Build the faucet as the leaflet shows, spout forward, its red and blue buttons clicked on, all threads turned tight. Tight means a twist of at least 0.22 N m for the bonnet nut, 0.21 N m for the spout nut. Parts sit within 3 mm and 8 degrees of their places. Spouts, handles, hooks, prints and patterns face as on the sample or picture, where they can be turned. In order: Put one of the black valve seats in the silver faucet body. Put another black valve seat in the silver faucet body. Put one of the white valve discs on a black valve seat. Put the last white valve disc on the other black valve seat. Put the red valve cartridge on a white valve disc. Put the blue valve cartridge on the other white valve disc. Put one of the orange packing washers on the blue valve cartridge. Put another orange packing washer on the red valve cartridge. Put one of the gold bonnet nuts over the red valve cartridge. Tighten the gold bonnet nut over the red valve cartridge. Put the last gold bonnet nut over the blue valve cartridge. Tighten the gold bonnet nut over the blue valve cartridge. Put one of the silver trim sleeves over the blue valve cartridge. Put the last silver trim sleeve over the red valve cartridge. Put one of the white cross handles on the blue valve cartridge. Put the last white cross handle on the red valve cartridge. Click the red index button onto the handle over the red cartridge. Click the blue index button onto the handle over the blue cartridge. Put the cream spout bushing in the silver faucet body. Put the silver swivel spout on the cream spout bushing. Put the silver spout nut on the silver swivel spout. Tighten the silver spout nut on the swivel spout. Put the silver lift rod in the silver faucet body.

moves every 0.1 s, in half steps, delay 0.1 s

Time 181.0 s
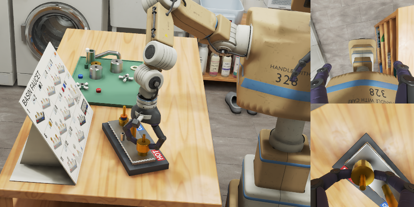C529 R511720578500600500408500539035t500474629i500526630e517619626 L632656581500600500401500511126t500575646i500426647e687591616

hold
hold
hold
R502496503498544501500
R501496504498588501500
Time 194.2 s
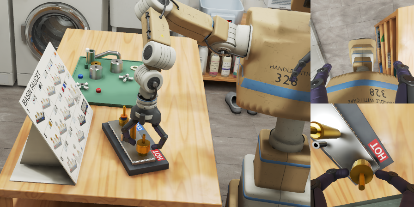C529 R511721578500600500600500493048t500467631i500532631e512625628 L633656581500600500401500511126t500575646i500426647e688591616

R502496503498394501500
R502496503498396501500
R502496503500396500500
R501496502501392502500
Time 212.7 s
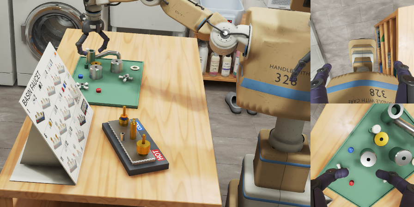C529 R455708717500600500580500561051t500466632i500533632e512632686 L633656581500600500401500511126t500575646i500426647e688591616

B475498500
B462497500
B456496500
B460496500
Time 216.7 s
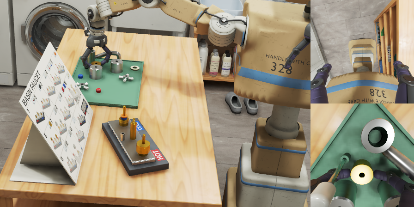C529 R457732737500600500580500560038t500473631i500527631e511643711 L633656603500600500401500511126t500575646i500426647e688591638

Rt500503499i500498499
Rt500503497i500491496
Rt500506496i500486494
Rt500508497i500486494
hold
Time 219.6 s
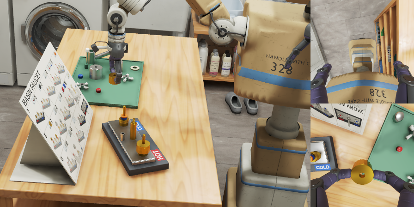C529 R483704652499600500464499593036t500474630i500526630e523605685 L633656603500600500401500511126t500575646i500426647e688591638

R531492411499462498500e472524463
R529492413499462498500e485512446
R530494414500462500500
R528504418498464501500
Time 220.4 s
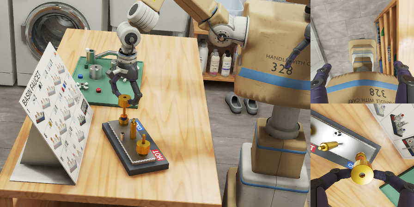C529 R493708620500600500425499566036t500474630i500526630e518611665 L633656603500600500401500511126t500575646i500426647e688591638

hold
R502496503500500500500
hold
hold
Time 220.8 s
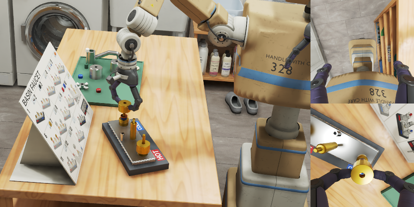C529 R493711620500600500425500566036t500474630i500526630e517612665 L633656603500600500401500511126t500575646i500426647e688591638

Rt500509496i500488496
hold
R502496503
R501496504
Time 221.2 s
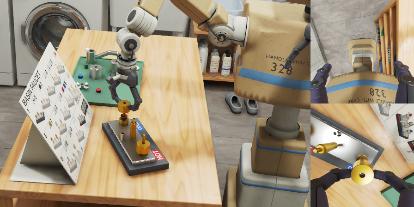C529 R493711620500600500425500566036t500474630i500526630e517612665 L633656603500600500401500511126t500575646i500426647e688591638

hold
hold
hold
R503498500
R504500499
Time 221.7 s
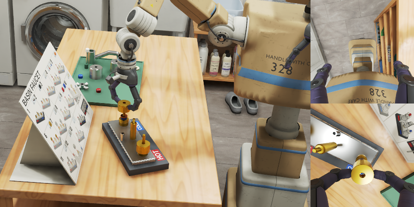C529 R493711620500600500425500566036t500474630i500526630e517612665 L633656603500600500401500511126t500575646i500426647e688591638

R504502499
R504504499
R503506500
R502508503
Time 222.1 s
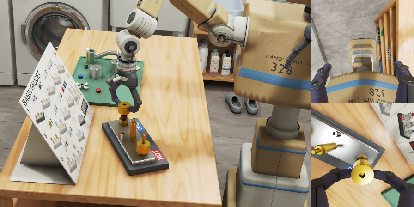C529 R493713620500600500425500566036t500474630i500526630e516613664 L633656603500600500401500511126t500575646i500426647e688591638

R502508503
R504506502
R503506500
R501508502
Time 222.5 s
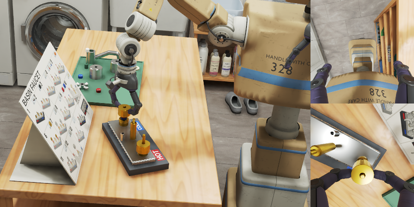C529 R493715620500600500425500566036t500474630i500526630e515614663 L633656603500600500401500511126t500575646i500426647e688591638

R502508503
R502506503
R502506503
R503506500
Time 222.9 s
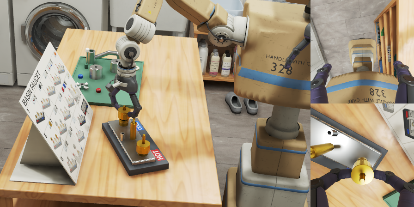C529 R493718620500600500425500566036t500474630i500526630e515615663 L633656603500600500401500511126t500575646i500426647e688591638

R503508500
R501508502
R502506503
R502506503
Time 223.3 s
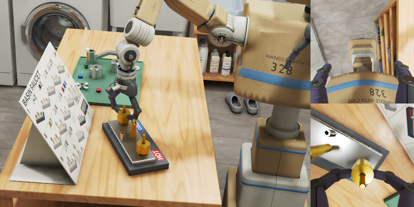C529 R493720620500600500425500566036t500474630i500526630e514617662 L633656603500600500401500511126t500575646i500426647e688591638

R502506503
R501494502
hold
hold
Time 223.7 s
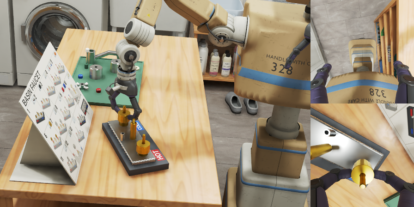C529 R493720620500600500425500566036t500474630i500527630e514617662 L633656603500600500401500511126t500575646i500426647e688591638

R502496503
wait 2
R502496503500542500500
R502496503500586500500
R502496503500602500500
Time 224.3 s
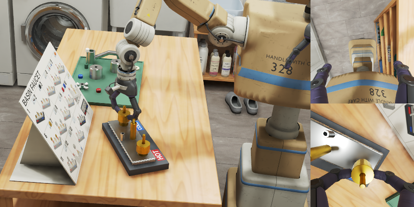C529 R493720620500600500448500586036t500474630i500526630e513618664 L633656603500600500401500511126t500575646i500426647e688591638

R502498503500604500500
R502498503500604500500
R502496503500606500500
R502496503500606500500
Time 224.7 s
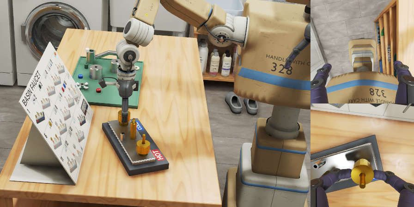C529 R493720619500600500514500599036t500474630i500526630e510622666 L633656603500600500401500511126t500575646i500426647e688591638

R502498503500604500500
R502498503500604500500
R504496502500606500500
R504496502500604500500
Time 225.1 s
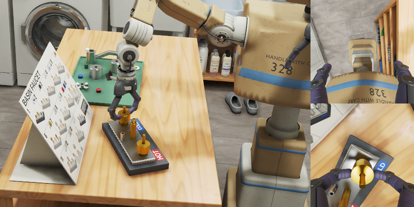C529 R493720619500600500585500553036t500474630i500526630e507626668 L633656603500600500401500511126t500575646i500426647e688591638

R504496502500604500500
R503496500500604500500
R503498500500604500500
R503498500498606501500e496510498
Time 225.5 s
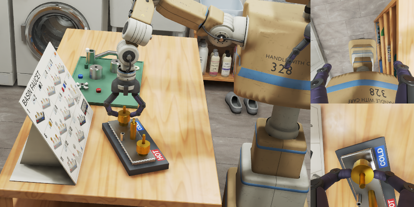C529 R493720619500600500598500478036t500474630i500526630e506630669 L633656603500600500401500511126t500575646i500426647e688591638

R503496500498604501500
R503496500499602498500e498506497
R503496500499604498500e502496493
R503496500500606500500
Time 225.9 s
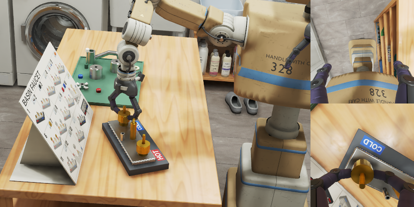C529 R493720620500600500555500416036t500474630i500526630e505631669 L633656603500600500401500511126t500575646i500426647e688591638

R502496499498604501500e501500494
R502496499498602501500e502496496
R502496499497606500500
R502496499497604500500e500500497
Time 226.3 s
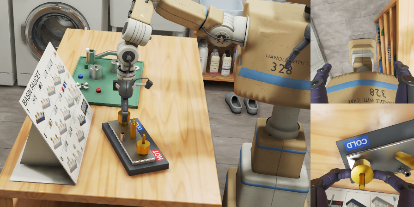C529 R493720620500600500481500402036t500473630i500526630e505631669 L633656603500600500401500511126t500575646i500426647e688591638

R502496499498606501500
R500496500500606500500
R500496500499598498500
R500496500498560501500
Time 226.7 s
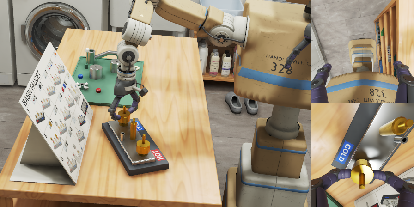C529 R493720620500600500418500442036t500473630i500526630e505633669 L633656603500600500401500511126t500575646i500426647e688591638

hold
R500496500498504501500
hold
hold
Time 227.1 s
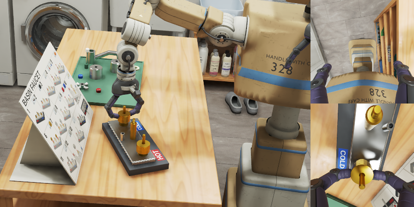C529 R493720620500600500413500451036t500473630i500526630e504634670 L633656603500600500401500511126t500575646i500426647e688591638

R501496502500500500500
hold
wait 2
R502496503
R502496503500500500500
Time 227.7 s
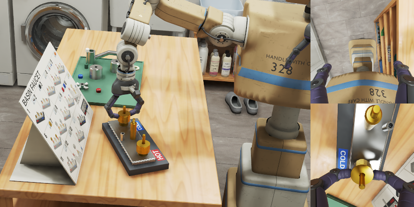C529 R493720620500600500413500451036t500473630i500526630e504634670 L633656603500600500401500511126t500575646i500426647e688591638

hold
hold
Ri500489496
R501496502498496501500t500504498i500494498
R500496500500494503500t500499500i500500501e504490492
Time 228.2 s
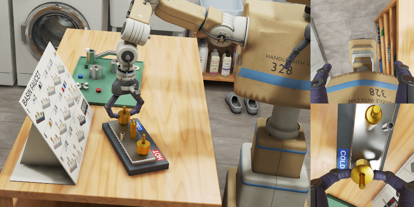C529 R493720620500600500413500451036t500473630i500526630e504634670 L633656603500600500401500511126t500575646i500426647e688591638

R500498500501492502500t500498500i500502500e506486488
R502498499500490500500t500496500i500505500e507484490
R501498502500484500500t500495501i500507500
R501496502500470500500t500495501i500505500
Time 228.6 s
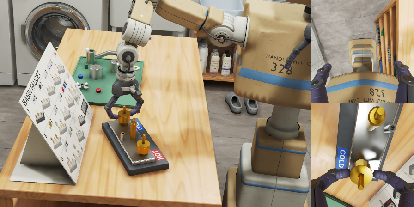C529 R493721619499600500417500444045t500469630i500530631e505631668 L633656603500600500401500511126t500575646i500426647e688591638

R502496503500440500500t500498501
R504496502500410500500
R506496501500398500500t500501500
R504496502500394500500
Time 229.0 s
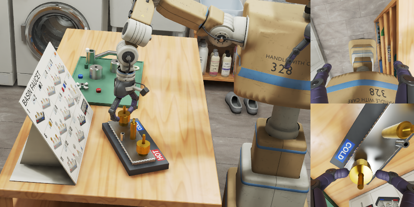C529 R493720619499600500472500404049t500467631i500533631e507628668 L633656603500600500401500511126t500575646i500426647e688591638

R502496503500392500500
R502496503500394500500
R504496502500394500500
R504496502500396500500
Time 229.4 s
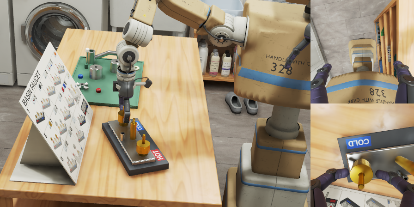C529 R493720619500600500549500413049t500467631i500533631e509624666 L633656603500600500401500511126t500575646i500426647e688591638

R504496502500392500500
R502496503500394500500
R504496505500394500500
R502496503500394500500
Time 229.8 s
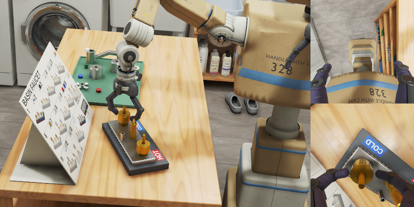C529 R493720619500600500593500464049t500467631i500533631e511620665 L633656603500600500401500511126t500575646i500426647e688591638

R502496503501396502500
R502496503501394502500
R502496503500394500500
R502498503500392500500
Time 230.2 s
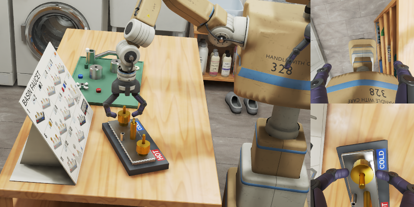C529 R493720619500600500591500541049t500467631i500533631e514617662 L633656603500600500401500511126t500575646i500426647e688591638

R502498503500394500500
R501496502500394500500
R500496503500394500500
R500496503500394500500
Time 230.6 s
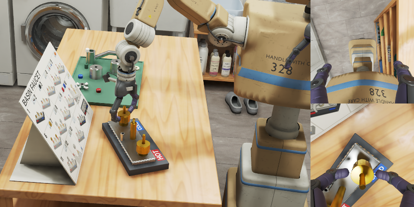C529 R493721620500600501525500597049t500467631i500533631e517614658 L633656603500600500401500511126t500575646i500426647e688591638

R501494502498394501500e500500497
R502496503500394500500e494506505
R501496502500396500500
R501496502500394500500e496504498
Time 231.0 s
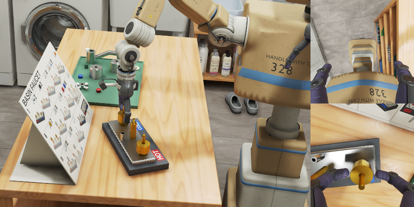C529 R493720620499600500449500586049t500467631i500533631e518613658 L633656603500600500401500511126t500575646i500426647e688591638

R503496500500392500500
R503498500500394500500e498504497
R501498502500394500500
R501496502500400500500
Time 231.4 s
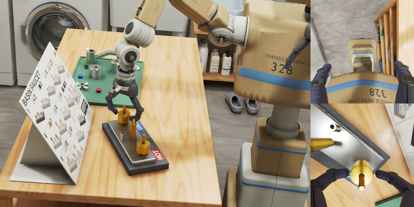C529 R493721619500600500403500525049t500467631i500533631e518613658 L633656603500600500401500511126t500575646i500426647e688591638

R501496502500436500500
R504496502
hold
hold
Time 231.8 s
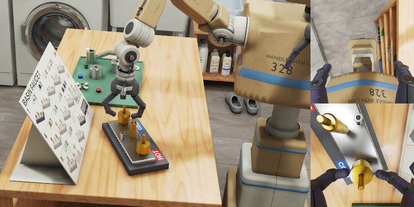C529 R493720620500600500400500506049t500467631i500533631e519612656 L633656603500600500401500511126t500575646i500426647e688591638

R501496502500502500500t500504499i500495500
R501496502500504500500
R503496500500506500500
R503496500498510501500t500497501i500495500
R502496503498518501500i500495500
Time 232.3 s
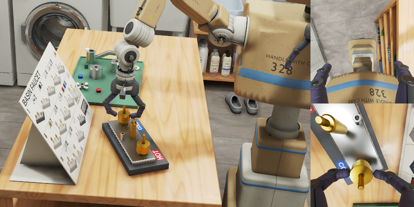C529 R493720619500600500401500511041t500470630i500527631e519612657 L633656603500600500401500511126t500575646i500426647e688591638

R502498503500530500500i500495500
R502498503500560500500t500501500i500498499
R502496503500588500500t500505498i500494497
R504496502500600500500t500508497i500489495
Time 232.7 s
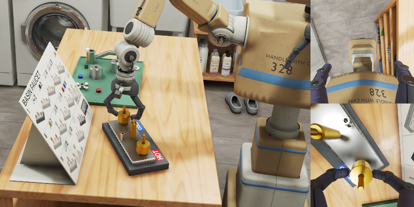C529 R493721620500600500410500543041t500468631i500525631e517613659 L633656603500600500401500511126t500575646i500426647e688591638

R504496502500602500500t500507498i500488495
R507496502500604500500t500508497i500486495
R506496501500604500500t500508497i500486495
R506496501500602500500
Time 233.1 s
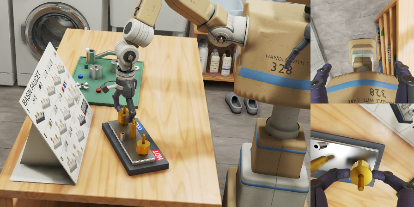C529 R493721620500600500465500594036t500471630i500524630e513617662 L633656603500600500401500511126t500575646i500426647e688591638

R506496501498606501500
R506496498498606501500
R506496498500606500500
R504496499500606500500
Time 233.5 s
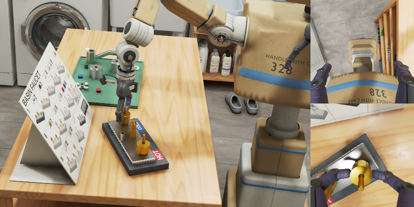C529 R493721620500600500550500586036t500472630i500524630e510621665 L633656603500600500401500511126t500575646i500426647e688591638

R503496498498602501500
R503496498498602501500
R502496496498606501500
R502496496500606500500
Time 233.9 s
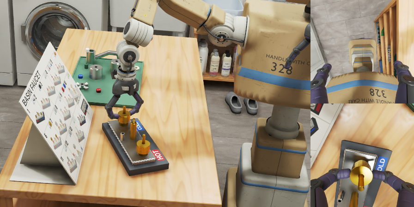C529 R493721620500600500593500536036t500472630i500524630e508625667 L633656603500600500401500511126t500575646i500426647e688591638

R502496496500604500500
R499496496498602501500
R499496496498604501500
R499496498498606501500
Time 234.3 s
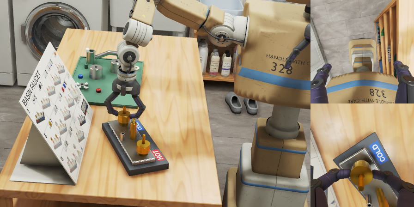C529 R494721620500600500592500460036t500472630i500524630e506630669 L633656603500600500401500511126t500575646i500426647e688591638

R499496498500604500500
R497496500500604500500e501500494
R497496500500606500500
R497496500500606500500e502496493
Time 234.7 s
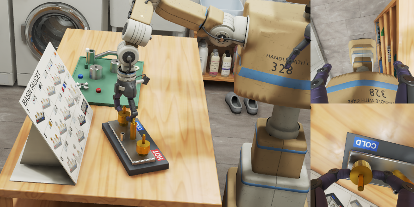C529 R494721619500600500538500407036t500471630i500524631e505631669 L633656603500600500401500511126t500575646i500426647e688591638

R496496501500604500500
R497496502500604503500e502496496
R498496504498606501500e502496496
R498496504500606500500
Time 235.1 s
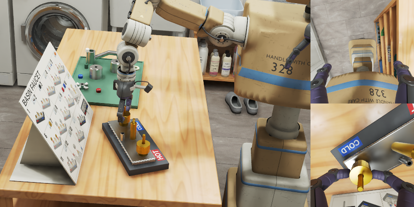C529 R493721619499600500452499412036t500471630i500523630e505631669 L633656603500600500401500511126t500575646i500426647e688591638

R499496506500596500500
R499496506500562500500
R501496504500522500500i500486494
hold
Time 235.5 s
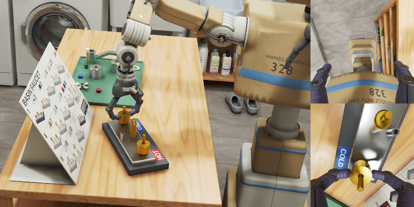C529 R493721619500600500418500443036t500471630i500523630e505633669 L633656603500600500401500511126t500575646i500426647e688591638

hold
Rt500506498i500489495
R501496504500494500500t500502500i500496499
R501496504500492500500t500499500i500501500
R501496504500490500500t500497500i500503500
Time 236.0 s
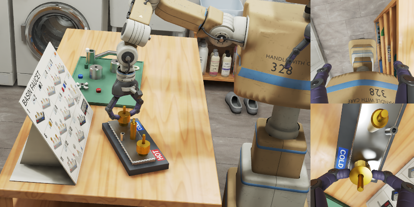C529 R493721619500600500419500441038t500470631i500524631e505633669 L633656603500600500401500511126t500575646i500426647e688591638

R501498504500482500500t500495500i500505500
R502498503500468500500t500495502i500509500
R504496502500440503500t500499500i500507500
R504496502500412503500
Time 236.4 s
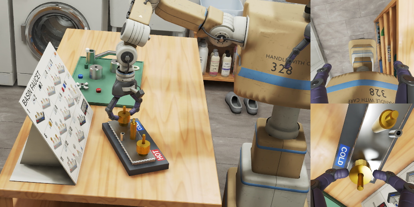C529 R493721619500600500437500422050t500465632i500532631e505631669 L633656603500600500401500511126t500575646i500426647e688591638

R504496502500398500500t500502499i500501500
R502496503502396499500
R502496503500394500500
R504496502500394500500
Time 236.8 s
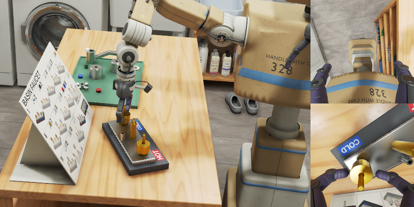C529 R493721619500600500510500400049t500467631i500533631e507628668 L633656603500600500401500511126t500575646i500426647e688591638

R504496502500396500500
R502496503500394500500
R504496502500394500500e513476488
R504496502500394500500
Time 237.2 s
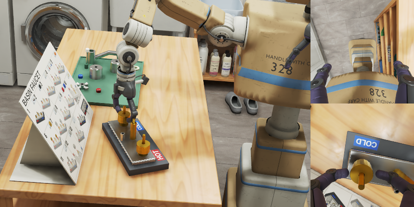C529 R493721619500600500570500429049t500467631i500533631e509623666 L633656603500600500401500511126t500575646i500426647e688591638

R502496503500396500500
R502496503500398500500
R502496503498396501500
R502496503498396501500
